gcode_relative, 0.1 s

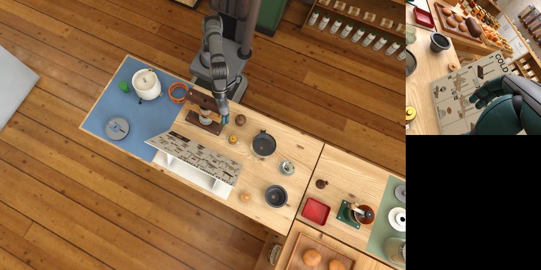R 468 265 272, 0 0 -100, 83 57 0, 62, tips 21 -2 104, 17 73 105, 3 72 105. Base. Camera 849 397 1346, -23 -15 -96, -46 89 -3

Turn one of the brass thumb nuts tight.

G91 G1 X-0.6 Y-5.0 Z0.5 A-0.1 B0.0 C1.6 S51.7
M100 (thumb) 0.6 1.2 -0.9
